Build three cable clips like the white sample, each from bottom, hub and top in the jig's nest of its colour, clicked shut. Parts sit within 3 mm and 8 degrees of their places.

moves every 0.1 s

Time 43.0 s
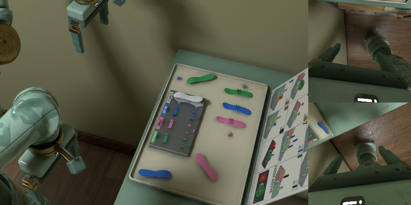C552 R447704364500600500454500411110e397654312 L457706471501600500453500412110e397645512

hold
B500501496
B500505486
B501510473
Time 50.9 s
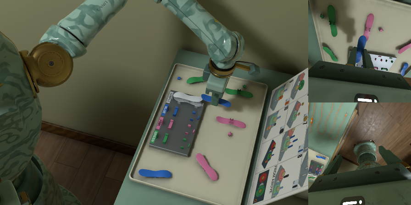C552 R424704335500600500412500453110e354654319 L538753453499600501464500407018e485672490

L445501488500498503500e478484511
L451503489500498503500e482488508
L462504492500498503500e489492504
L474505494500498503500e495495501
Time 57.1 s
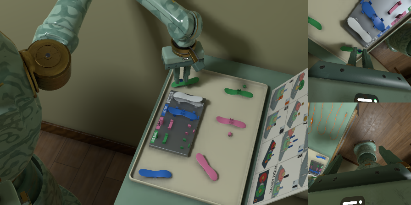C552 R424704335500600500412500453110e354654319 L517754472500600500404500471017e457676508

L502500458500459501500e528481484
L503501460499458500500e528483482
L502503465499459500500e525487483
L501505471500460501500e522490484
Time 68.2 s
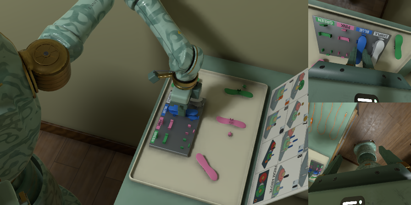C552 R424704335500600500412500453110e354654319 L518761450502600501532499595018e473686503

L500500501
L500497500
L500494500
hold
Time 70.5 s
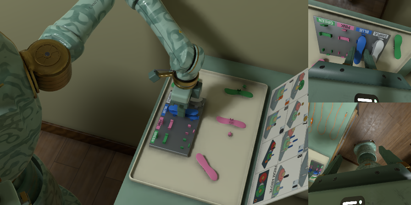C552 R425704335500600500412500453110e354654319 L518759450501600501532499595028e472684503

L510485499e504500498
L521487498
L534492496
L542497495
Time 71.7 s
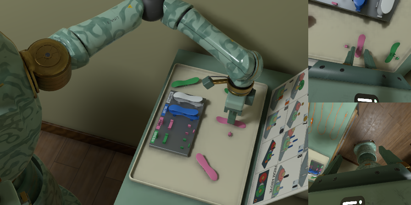C552 R425704335500600500412500453110e354654319 L553762445500600499532501595028e494691485

hold
hold
L500507500
L499513500
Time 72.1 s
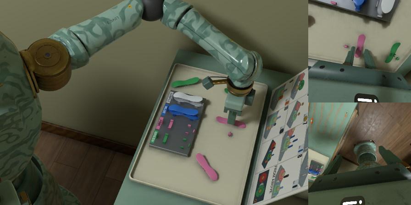C552 R424704335500600500412500453110e354654319 L553763445500600499532501595028e495691485

L499513500e500505500
L499510500
L500505500
hold
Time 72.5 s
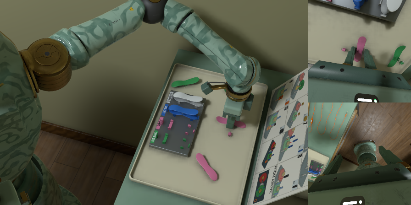C552 R425704335500600500412500453110e354654319 L553768445500600499532501595028e495693485

hold
L499499501500499500489
hold
hold
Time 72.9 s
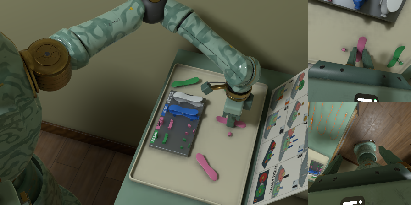C552 R424704335500600500412500453110e354654319 L553768445500600499531501595018e495692485

L500500500500501500497
hold
hold
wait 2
L500492500
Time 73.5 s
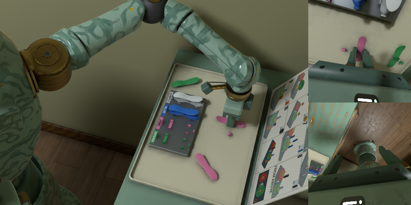C552 R424704335500600500412500453110e354654319 L553768445500600499532501595018e495692485

L499483500501500501500
L494473499
L487469498501500502500
L471475495
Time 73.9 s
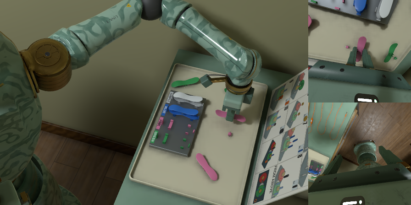C552 R425704335500600500412500453110e354654319 L551758445499600500532500595018e493690487

L454485492500500502500
L445493490500499503500e479491519
L443498489500499503500e480493517
L446503489501500503500e483495514
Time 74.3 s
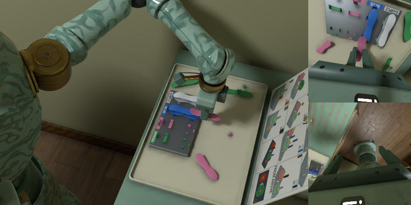C552 R424704335500600500412500453110e354654319 L530754441497600501531500595018e485686495

L453505491
L466508494500500503500
L478510496
L489507498500500502500
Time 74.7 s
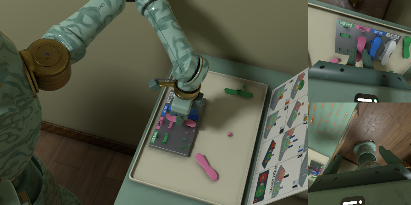C552 R424704335500600500412500453110e354654319 L515757438494600502531500595018e481685497

hold
L499500500
hold
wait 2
L499504500
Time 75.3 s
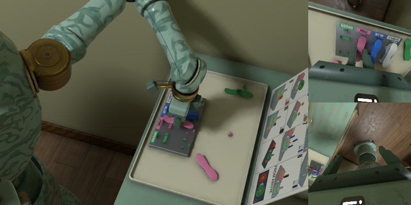C552 R424704335500600500412500453110e354654319 L514758438493600502532500595018e481685497

L499508500501500500500
L500510500
L500510500
L500508500
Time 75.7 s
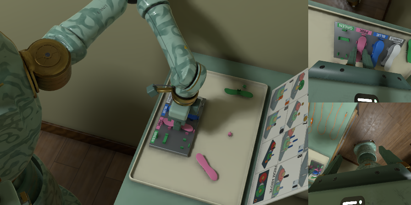C552 R425704335500600500412500453110e354654319 L514762438493600503532499595018e483686496

L500506500
hold
hold
hold
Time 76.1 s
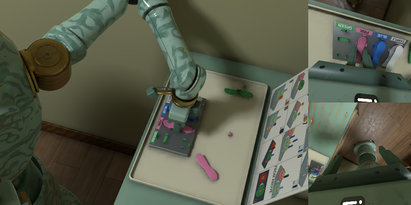C552 R424704335500600500412500453110e354654319 L514764438493600503532499595018e483686496

L499500500500500500509
hold
hold
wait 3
L500491500
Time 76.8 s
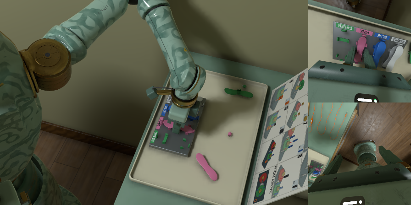C552 R424704335500600500412500453110e354654319 L514764438493600503532499595027e483686496

L501483500500500500497
L508479500500500499500
L519480499e504501497
L533486497499500498500e511506492
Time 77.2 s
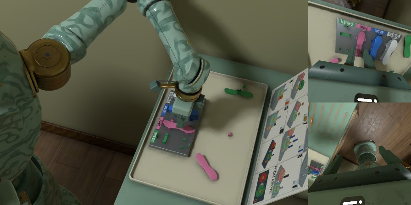C552 R424704335500600500412500453110e354654319 L518756438494600503531499595024e483685496

L545493496499500498500e519508485
L553498496499500498500e524510480
L554502495499500497500e525512477
L550509496
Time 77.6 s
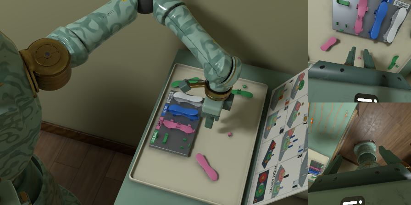C552 R425704335500600500412500453110e354654319 L539754435496600501531500595024e492689488

L541515496499500497500
L527517498499500497500
L514516500499500497500
L505510500500500497500
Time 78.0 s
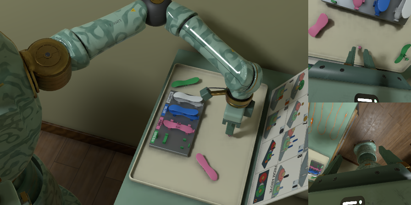C552 R425704335500600500412500453110e354654319 L551761434499600499531501595024e498692481

L501504500
hold
hold
L499506501
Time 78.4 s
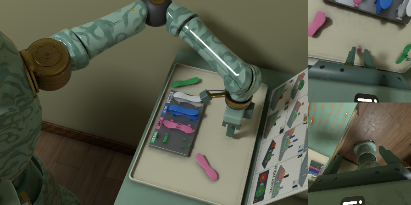C552 R424704335500600500412500453110e354654319 L551762434501600500531500595024e498692481

L499513501
L500514500
L500510500
hold
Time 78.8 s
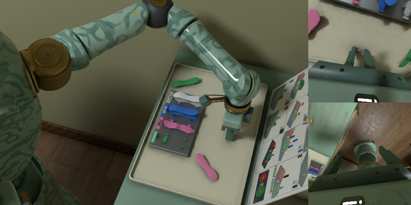C552 R425704335500600500412500453110e354654319 L551767434501600500531500595024e498693480

hold
hold
L500500500500500500491
hold
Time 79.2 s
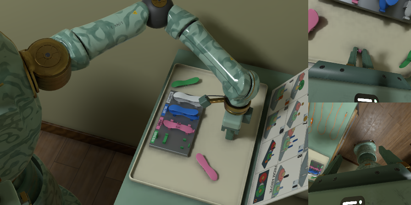C552 R424704335500600500412500453110e354654319 L551768434501600500531500595017e498693480

hold
L499500500500500500497
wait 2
L499492500
L499483500
L496474501
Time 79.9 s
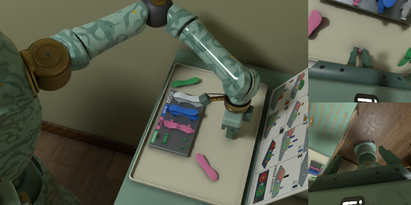C552 R425704335500600500412500453110e354654319 L551765434501600500531500595017e498692481

L490469501
L473475503e484495519
L456484504e477492525
L447493504
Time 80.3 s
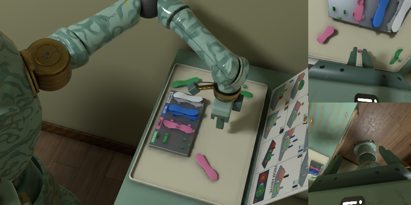C552 R425704335500600500412500453110e354654319 L541755435501600500531500595017e491689489

L445498504
L448503504
L454505503500501502500e480495515
L466508502
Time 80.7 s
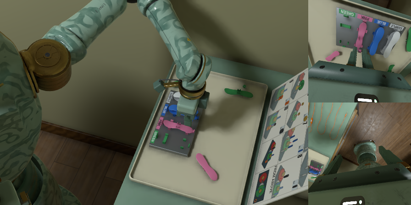C552 R424704335500600500412500453110e354654319 L520755437501600500532500595017e481685497

L479510501
L490507501
L496503501
L499500500499500500500
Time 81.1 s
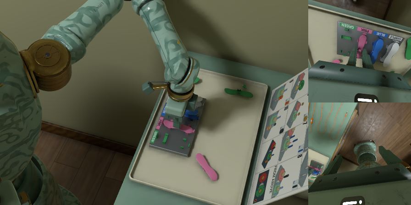C552 R424704335500600500412500453110e354654319 L514758437500600500532500595017e479685499

hold
hold
L501503502501500500500
L501505503
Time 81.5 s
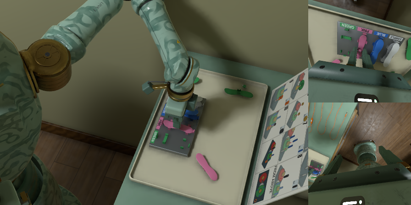C552 R424704335500600500412500453110e354654319 L514758437501600500532500595017e479685499

L501507502501500500500
L501506501
L500506500
L499505500
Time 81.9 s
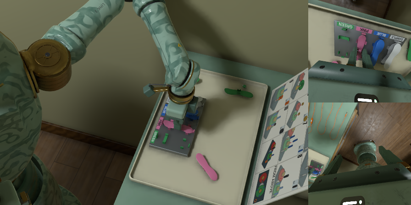C552 R424704335500600500412500453110e354654319 L515761438500600501532499595017e480685498

hold
hold
hold
L500500500500499500507
hold
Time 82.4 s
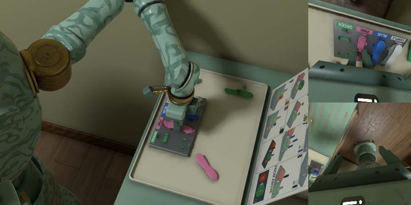C552 R424704335500600500412500453110e354654319 L515762438500600501532499595017e480686498

L500500500500500500500
hold
hold
hold
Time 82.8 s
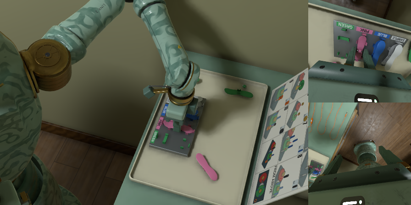C552 R424704335500600500412500453110e354654319 L515762438500600501532499595024e480686498

hold
hold
hold
hold
L500494501
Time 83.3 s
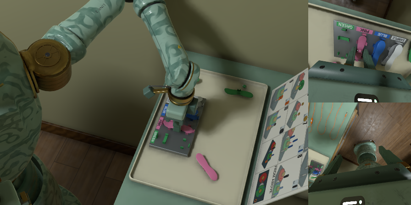C552 R424704335500600500412500453110e354654319 L515762438500600501532499595024e480686498

L500488500500501500503
L503483494500507500500
L508482486500514500500
L516487475500518500500e523509483
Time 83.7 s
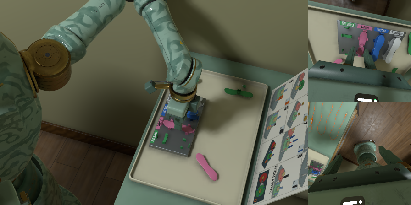C552 R424704335500600500412500453110e354654319 L516756435501600501541499591027e482685497

L522493464500520500500e532514475
L526498456500520500500e538516465
L527502454500521500500
L525508457499521499500
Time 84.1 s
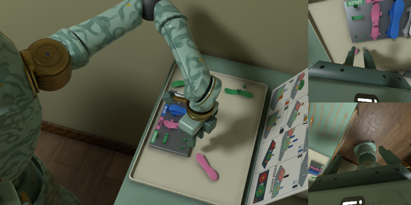C552 R425704335500600500412500453110e354654319 L526755417500600501566500575027e496691483

L521514464499520499500
L514517477499519499500
L507517489499517499500
L502511497499510499500
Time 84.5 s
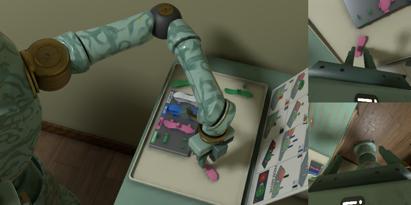C552 R425704335500600500412500453110e354654319 L532761406500600500584500554027e503695472

hold
hold
hold
L499505500
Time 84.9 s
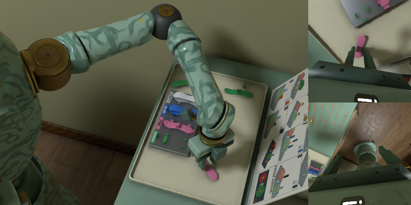C552 R424704335500600500412500453110e354654319 L533762406501600499586500551027e503695472

L499511500
L500511501
L500508501
hold
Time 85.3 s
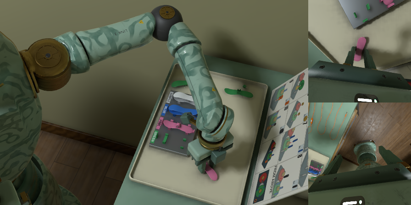C552 R425704335500600500412500453110e354654319 L533767406501600500586500551027e503696472

L499501500
hold
L499500500500500500484
hold
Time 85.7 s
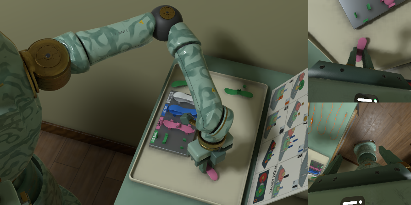C552 R424704335500600500412500453110e354654319 L532767406501600500586500551018e503696472

L500499500
hold
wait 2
L499491500
L499481501500499500500
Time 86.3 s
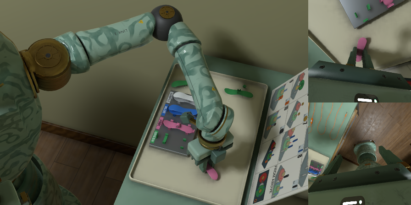C552 R425704335500600500412500453110e354654319 L532765406501600499586500551018e503696472

L498475504500494500500
L496474508500487500500
L494480511500476501500
L493488514500466501500
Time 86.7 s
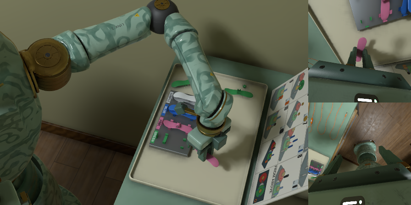C552 R424704335500600500412500453110e354654319 L531755410500600499569500572018e501693476

L492494516500460501500e491495513
L490496517500457501500e489497516
L489497518500455501500e489494514
L490499518501454501500e488490515
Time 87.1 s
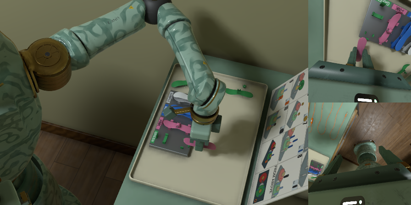C552 R424704335500600500412500453110e354654319 L527754417501600499513501599018e497691482

L490500518501452501500e488490514
L490499518500451500500e487490513
L490499518500450500500e486489514
L490500518500449501500e486488512
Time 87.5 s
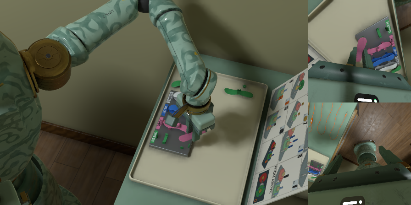C552 R424704335500600500412500453110e354654319 L523754425501600499444501583018e491686488

L491500518500449501500e486487511
L490500517500449501500e486486510
L491500516500449501500e487486509
L491501516500449501500e488485506
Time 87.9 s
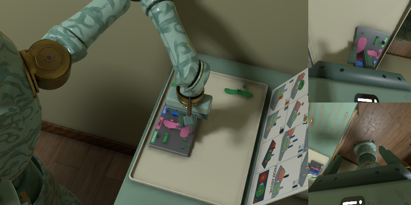C552 R424704335500600500412500453110e354654319 L520754432501600500402501522018e485681493

L492501514501449501500e489485505
L493501512501451501500e491486503
L494502510500452501500e492486502
L494502510500453500500e493486500
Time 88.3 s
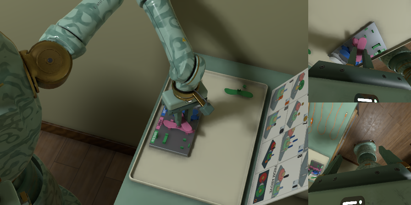C552 R424704335500600500412500453110e354654319 L517755437500600500412500452018e481674494

L495502508500456500500e494488500
L496502507500457501500e496489498
L497503504500460501500e499490497
L499503503500464500500e500491496
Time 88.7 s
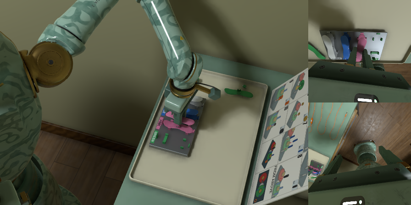C552 R425704335500600500412500453110e354654319 L516756439500600500455500411018e480670494

L499502502500478500500
hold
L499500500500499500500
hold
L500499500
